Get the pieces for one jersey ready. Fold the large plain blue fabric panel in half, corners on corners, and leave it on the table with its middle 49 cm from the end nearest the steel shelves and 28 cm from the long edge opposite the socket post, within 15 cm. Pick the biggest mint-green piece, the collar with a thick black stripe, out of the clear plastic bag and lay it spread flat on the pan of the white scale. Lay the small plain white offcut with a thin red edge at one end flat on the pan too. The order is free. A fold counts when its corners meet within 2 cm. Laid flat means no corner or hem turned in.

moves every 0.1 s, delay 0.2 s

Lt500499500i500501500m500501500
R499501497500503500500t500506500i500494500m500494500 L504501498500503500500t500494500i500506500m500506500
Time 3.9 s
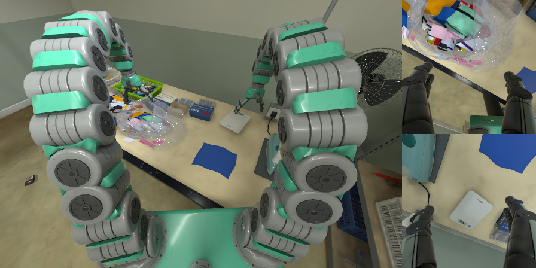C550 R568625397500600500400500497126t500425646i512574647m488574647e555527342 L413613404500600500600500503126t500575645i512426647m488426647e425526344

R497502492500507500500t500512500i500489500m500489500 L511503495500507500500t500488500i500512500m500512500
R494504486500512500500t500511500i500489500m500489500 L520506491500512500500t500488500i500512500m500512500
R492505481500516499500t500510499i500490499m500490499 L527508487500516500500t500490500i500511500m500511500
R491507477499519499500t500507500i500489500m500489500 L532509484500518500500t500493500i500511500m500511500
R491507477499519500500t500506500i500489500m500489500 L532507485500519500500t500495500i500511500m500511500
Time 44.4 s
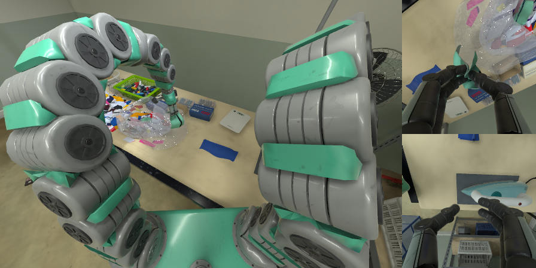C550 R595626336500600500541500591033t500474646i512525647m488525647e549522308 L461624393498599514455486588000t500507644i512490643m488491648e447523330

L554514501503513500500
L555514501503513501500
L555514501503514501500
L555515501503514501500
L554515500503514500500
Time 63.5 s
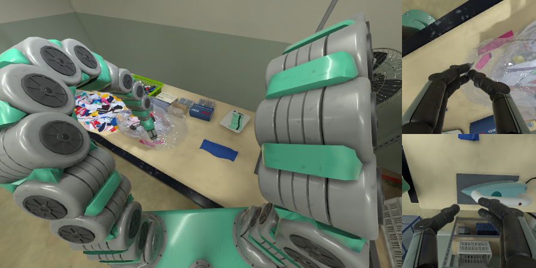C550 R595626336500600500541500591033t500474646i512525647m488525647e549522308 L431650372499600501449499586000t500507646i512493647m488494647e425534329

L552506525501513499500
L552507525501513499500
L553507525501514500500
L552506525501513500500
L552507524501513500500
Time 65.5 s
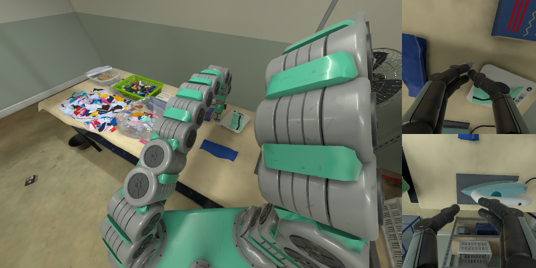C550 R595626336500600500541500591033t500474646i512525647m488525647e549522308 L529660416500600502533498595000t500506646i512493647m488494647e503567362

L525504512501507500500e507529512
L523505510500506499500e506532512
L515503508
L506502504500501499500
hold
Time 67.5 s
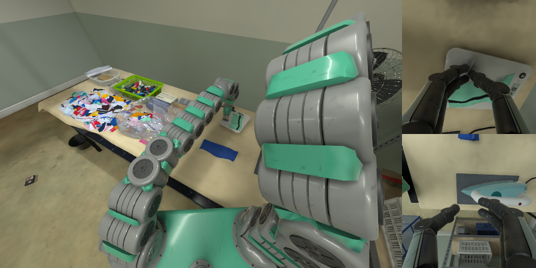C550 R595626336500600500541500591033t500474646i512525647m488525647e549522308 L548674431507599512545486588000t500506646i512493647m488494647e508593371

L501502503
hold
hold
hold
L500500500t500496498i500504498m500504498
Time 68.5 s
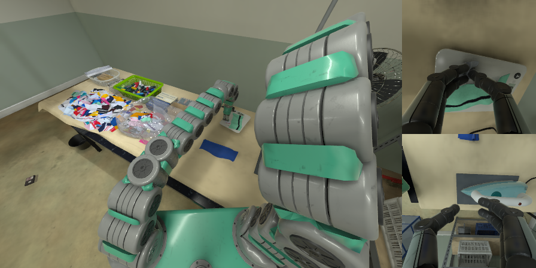C550 R595626336500600500541500591033t500474646i512525647m488525647e549522308 L549676434510598516545481588001t500509645i512491646m488491646e508595372

hold
hold
L500498500
L500493500
L499484498
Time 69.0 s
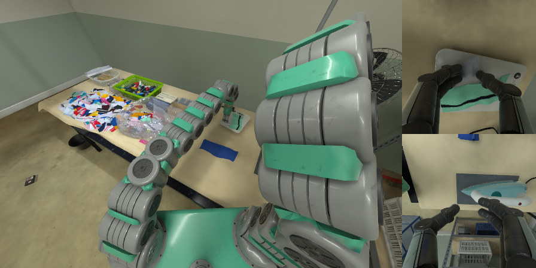C550 R595626336500600500541500591033t500474646i512525647m488525647e549522308 L549676434510598516545481587024t500521645i512480647m488480647e508595372

L497473495
L494464491
L492459487
L493465487e492469490
L497478492
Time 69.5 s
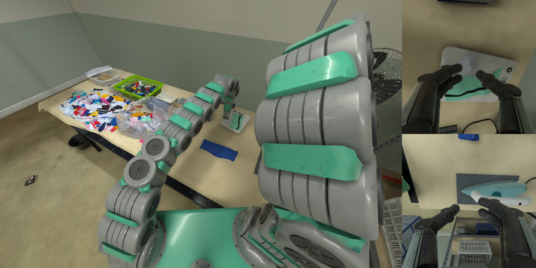C550 R595626336500600500541500591033t500474646i512525647m488525647e549522308 L548666432510598517545480587024t500521645i512480647m488480647e506585369

L499494497
hold
hold
hold
L496492492t500502500i500498500m500498500
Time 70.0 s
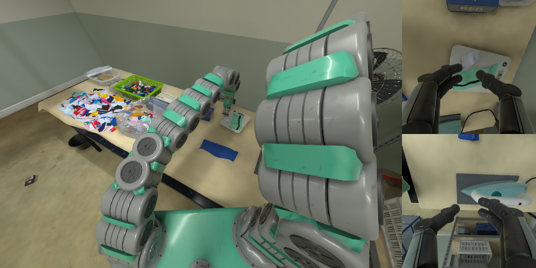C550 R595626336500600500541500591033t500474646i512525647m488525647e549522308 L546656429510598516545481588024t500521645i512480647m488480647e504576366

L491483483t500508500i500492500m500492500e492473485
L485474475t500513500i500487500m500487500e487465477
L483471472t500516500i500483500m500483500e483467474
L482469470t500516500i500483500m500483500e482471471
L483471471e482478472
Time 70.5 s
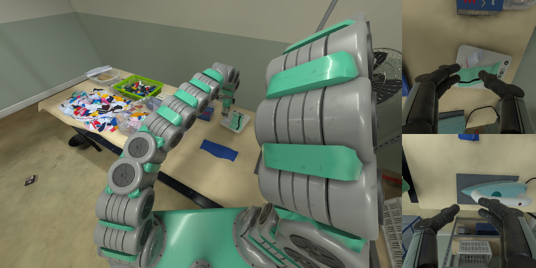C550 R595626336500600500541500591033t500474646i512525647m488525647e549522308 L543650423510598517545481587037t500528646i512474647m488474647e501567360

L484474472e482484475
L485474474e482487476
L486476475e482490477
L489482479e486494483
L494490488e491497492
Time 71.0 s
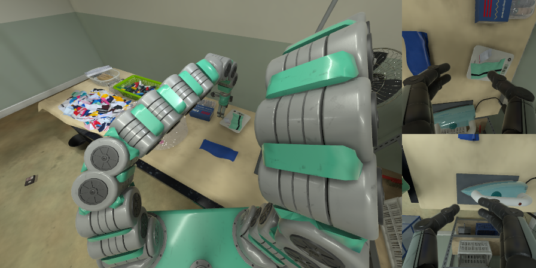C550 R595626336500600500541500591033t500474646i512525647m488525647e549522308 L534636409509598518544480587069t500543646i512458647m488458647e493554345

L498497496e495500500
L500499499e497501502
hold
hold
hold
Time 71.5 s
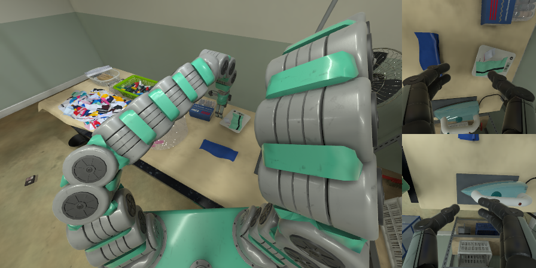C550 R595626336500600500541500591033t500474646i512525647m488525647e549522308 L531631403509598516544481588069t500544646i512457647m488457647e489553340

hold
L504508508501498500500t500497500i500503500m500502500
L509517517501496500500t500492500i500508500m500508500
L514525525502495499500t500488500i500512500m500512500
L515528530503494499500t500488500i500512500m500512500
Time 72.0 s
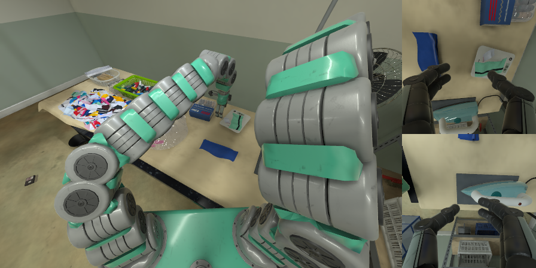C550 R595626336500600500541500591033t500474646i512525647m488525647e549522308 L532633405509598517543481588067t500543646i512458647m488458647e489553341

L516532532503493499500t500488500i500512500m500512500
L518534534503492499500t500496499i500503499m500504499
L519534535504492499500t500499500i500501500m500502500
L519534535504492499500t500496500i500504500m500504500
L518534534504492499500t500488497i500509498m500509498
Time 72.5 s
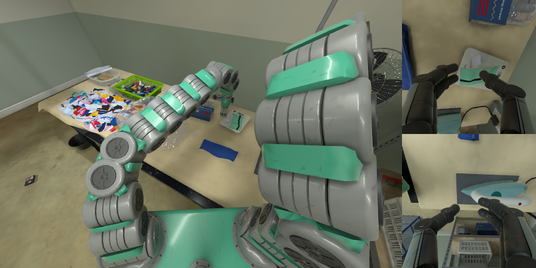C550 R595626336500600500541500591033t500474646i512525647m488525647e549522308 L540648421508597521532478592038t500528645i512472646m488473647e493569357

L517534532504492499500t500498500i500502500m500503500
L516533529504492499500t500496499i500503499m500504499
L512529523504494499500t500503502i500499501m500499501
L509523516
L505516510503498500500t500502501i500500501
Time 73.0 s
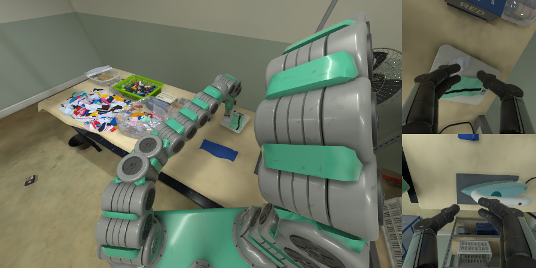C550 R595626336500600500541500591033t500474646i512525647m488525647e549522308 L548665437505596526519473595028t500522644i512477646m488478646e504593369

L502517504
L501516502501500500500
L500516501
L500512500
hold
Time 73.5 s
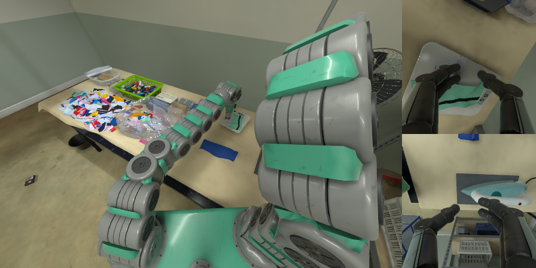C550 R595626336500600500541500591033t500474646i512525647m488525647e549522308 L550674441505596529517471594030t500524646i512477647m488477647e508603371

L500497500
L500491500
L499482497
L497474494
L493467487
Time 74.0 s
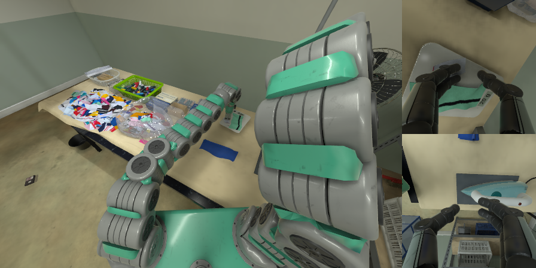C550 R595626336500600500541500591033t500474646i512525647m488525647e549522308 L550674441505596529517471594030t500524646i512477647m488477647e508604371

L489462482
L487459477
L487457475
L486459475
L486460476
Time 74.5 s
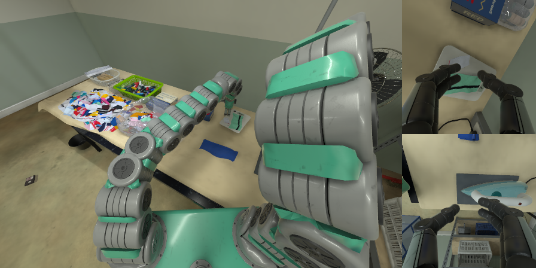C550 R595626336500600500541500591033t500474646i512525647m488525647e549522308 L545656433505595530517470594030t500524646i512477647m488477647e502583365

L491468482
L495482490
hold
hold
L501499500
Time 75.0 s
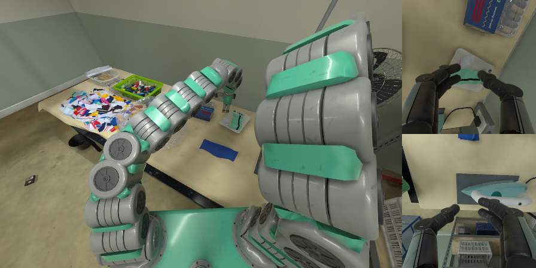C550 R595626336500600500541500591033t500474646i512525647m488525647e549522308 L540641424505596529517470594030t500524646i512477647m488477647e498565354

hold
hold
hold
hold
hold
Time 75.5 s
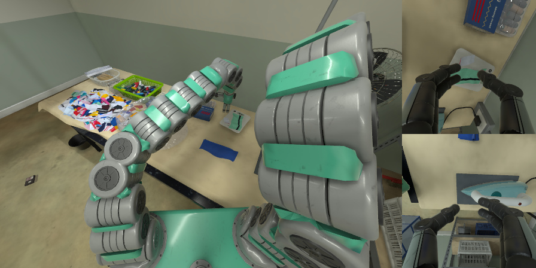C550 R595626336500600500541500591033t500474646i512525647m488525647e549522308 L540641424505596529517471594030t500524646i512477647m488477647e498565354

hold
hold
hold
hold
hold
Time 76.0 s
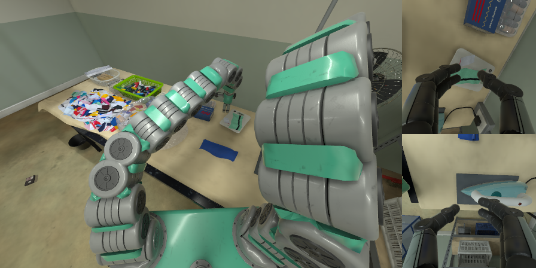C550 R595626336500600500541500591033t500474646i512525647m488525647e549522308 L540641424505596529517471594030t500524646i512477647m488477647e498565354

done
